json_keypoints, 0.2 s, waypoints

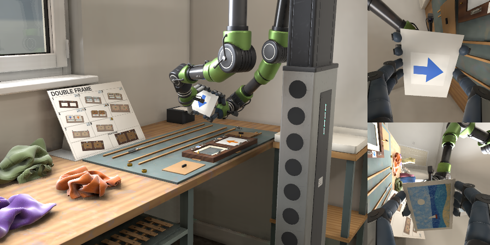R 358 -84 173, -4 95 31, -25 -31 92, 95, tips 0 -55 145, 12 57 146, -12 57 146. L 401 -74 190, 3 -95 -31, 26 31 -92, 96, tips 0 57 145, 12 -56 147, -12 -56 147. Base. Camera -673 1575 508, 57 -80 -21, -82 -58 0
{"right": {"points": [362.4, -197.8, 135.8, 372.4, -66.0, 119.9, 343.1, -101.6, 225.7], "thumb": [0.0, -55.1, 145.4], "index": [11.5, 57.3, 146.4], "middle": [-11.5, 57.5, 146.4]}, "left": {"points": [397.4, 39.6, 226.8, 415.8, -56.8, 136.6, 385.8, -92.2, 242.7], "thumb": [0.0, 56.7, 145.4], "index": [11.5, -56.1, 146.9], "middle": [-11.5, -56.3, 146.9]}, "base": [0.0, 0.0, 0.000]}

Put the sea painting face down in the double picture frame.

{"right": {"points": [362.6, -197.9, 135.7, 372.8, -65.7, 119.0, 343.1, -101.9, 226.5], "thumb": [0.0, -56.3, 145.5], "index": [11.5, 59.4, 146.4], "middle": [-11.5, 58.6, 146.4]}, "left": {"points": [397.4, 39.5, 226.9, 413.8, -59.1, 143.6, 387.7, -89.9, 236.0], "thumb": [0.0, 47.2, 146.4], "index": [11.5, -48.7, 147.9], "middle": [-11.5, -49.3, 147.9]}, "base": [-0.2, 0.2, 0.000]}
